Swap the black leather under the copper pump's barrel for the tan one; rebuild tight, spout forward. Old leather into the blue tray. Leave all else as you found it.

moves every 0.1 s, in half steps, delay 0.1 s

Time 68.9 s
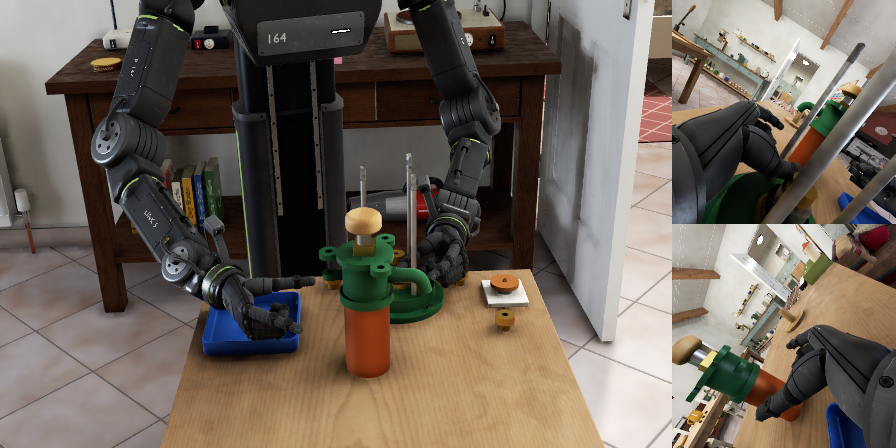C525 R485639484599497485486512402061t512489603i513589604m505537563r492534556l482533550e412616577 L525643513425516436439520577035t510489605i513421605m505464562r492467556l482468550e561627632

L548494503t504516498
L526498465t503517498
L486504440t502509498
L452508448t499499500
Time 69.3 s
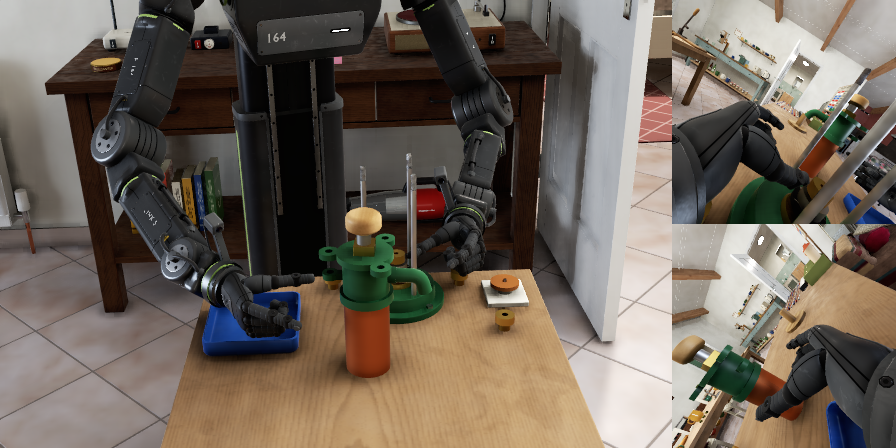C525 R484639485599497485485512402061t512489603i513589604m505537563r492534556l482533550e412616577 L531642515425516436439520577048t514503604i513421605m505464562r492467556l482468550e566624631

L434508477t499494501
L451502512t498494501
L485494539
L517490555
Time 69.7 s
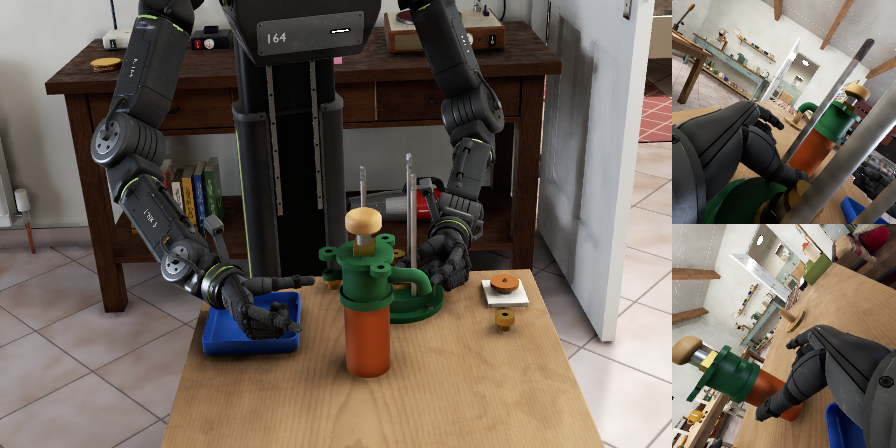C525 R485639484599497485486512402061t512489603i513589604m505537563r492534556l482533550e412616577 L523643510425516436439520577039t511494605i513421605m505464562r492467556l482468550e559626626

L539490563t502511499
L547490545t504515499
L548494503t504516499
L526498465t504516498
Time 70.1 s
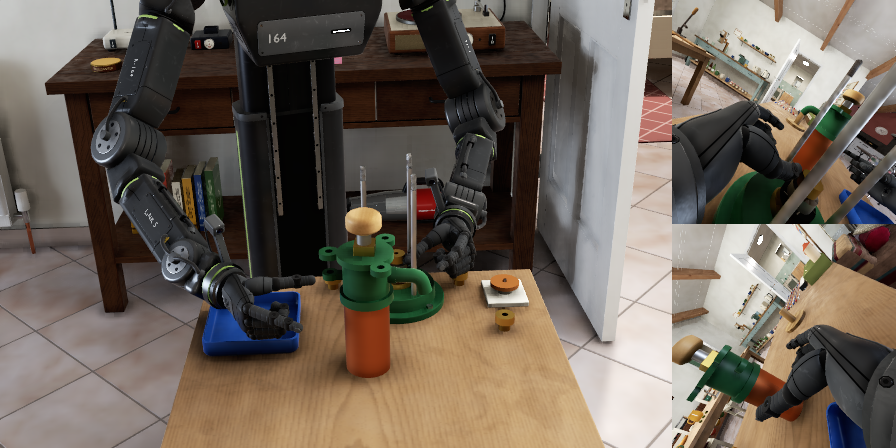C525 R485639484599497485486512402061t512489603i513589604m505537563r492534556l482533550e412616577 L528642517425516436439520577036t511491605i513421605m505464562r492467556l482468550e563626634

L488504441
L454508450t499499500
L434508477t498495501
L450502511t498494501
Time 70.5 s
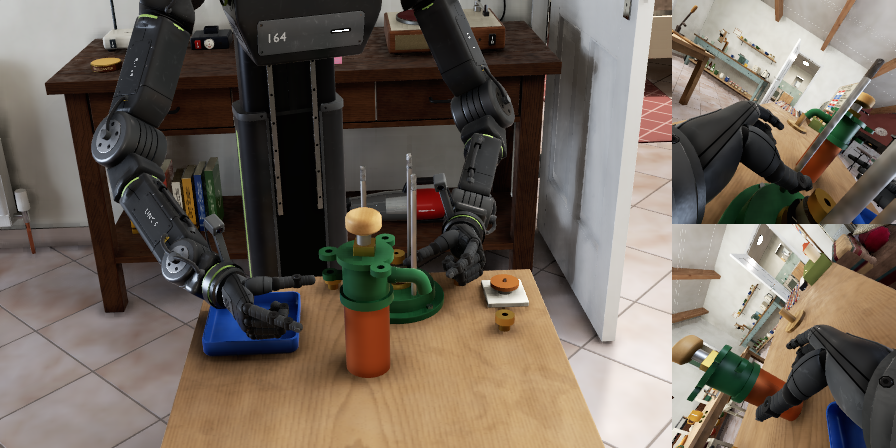C525 R485639484599497485485512402061t512489603i513589604m505537563r492534556l482533550e412616577 L527643509425516436439520577050t514505604i513421605m505464562r492467556l482468550e561624624

L484494538
L517490555
L539490563t503510499
L547490545t504514499
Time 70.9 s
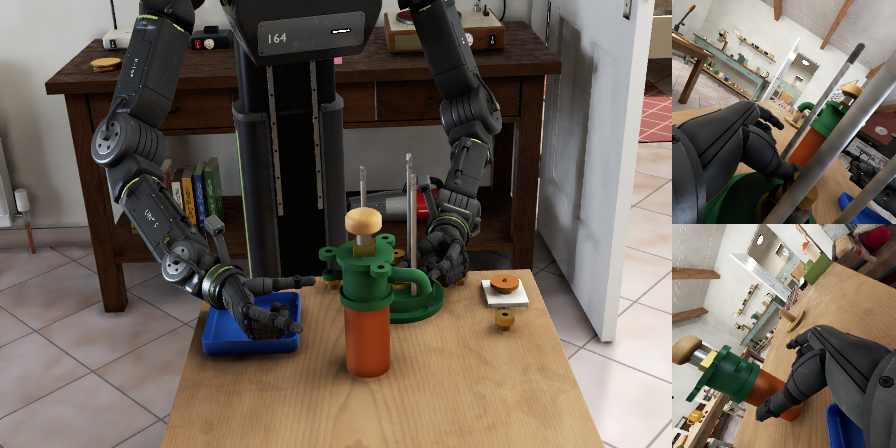C525 R485639484599497485486512402061t512489603i513589604m505537563r492534556l482533550e412616577 L525643513425516436439520577035t510490605i513421605m505464562r492467556l482468550e561627632

L546494505t504515499
L540496477t504516498
Lt502510498
L515500486t499499500
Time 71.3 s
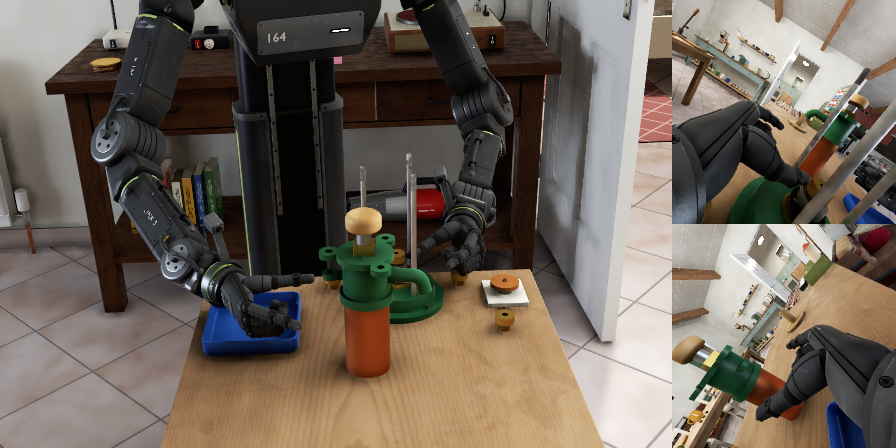C525 R484639485599497485485512402061t512489603i513589604m505537563r492534556l482533550e412616576 L532642515425516436439520577050t515504604i513421605m505464562r492467556l482468550e567623630

Lt498495501
Lt498494501
hold
Rt500508502i500497501 L496500498
